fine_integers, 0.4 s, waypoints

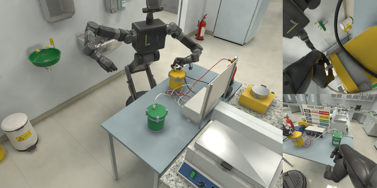R 399 -473 310, -18 49 -85, 94 34 0, 15, tips 18 26 107, 17 68 108, 6 44 75, -10 40 66, -21 39 59. L 442 30 202, 62 -78 -9, 79 62 4, 1, tips 17 -35 106, 18 -58 108, 6 -45 63, -10 -43 55, -22 -42 51. Base. Camera 1627 -799 1126, -70 31 -64, 40 91 0
39880,-47254,30994,-15231,-21719,-4302,1515,1751,2586,10665,1719,6846,10820,638,4357,7479,-978,4007,6620,-2129,3896,5942,44176,3037,20222,7729,15161,-6484,131,1736,-3522,10616,1834,-5781,10768,631,-4525,6251,-991,-4325,5525,-2191,-4197,5063,0,0,0

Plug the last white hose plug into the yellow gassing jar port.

39901,-47212,31009,-15236,-21725,-4294,1534,1745,2606,10664,1720,6840,10823,637,4356,7468,-980,4011,6599,-2075,3913,5909,44060,3352,19860,7539,14660,-6565,0,2136,-5536,9478,2380,-3788,9281,633,-4523,6260,-1012,-4257,5578,-2214,-4190,5098,0,3,3
